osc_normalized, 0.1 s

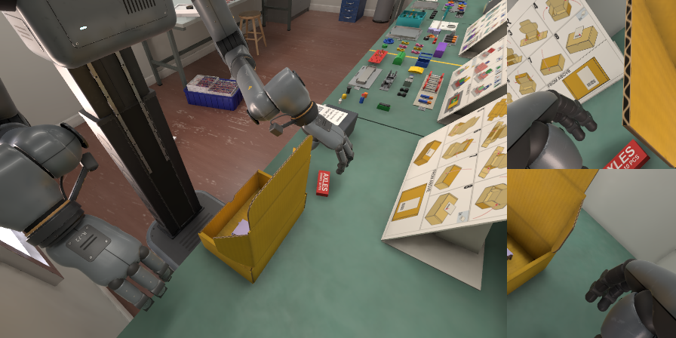R 409 -277 953, 0 0 -100, 99 17 0, 63, tips 17 7 124, 27 86 125, 6 86 125, -16 86 121. L 527 173 887, 2 6 -100, -97 -25 -3, 68, tips 17 -4 123, 27 -89 125, 6 -89 125, -16 -89 121. Base. Camera 664 -266 1347, -45 51 -73, 80 60 -6

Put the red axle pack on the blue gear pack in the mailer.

[0.000, 0.000, 0.000, 0.000, 0.000, 0.000, -0.31, 0.000, 0.000, 0.000, 0.000, 0.000, 0.000, 0.000, 0.000, 0.000, 0.000, 0.000, 0.000, 0.011, -0.001, -0.005, -0.015, -0.001, 0.002, -0.42, 0.000, 0.000, 0.000, 0.000, 0.000, 0.000, 0.000, 0.000, 0.000, 0.000, 0.000, 0.000, 0.000, 0.000, 0.000]
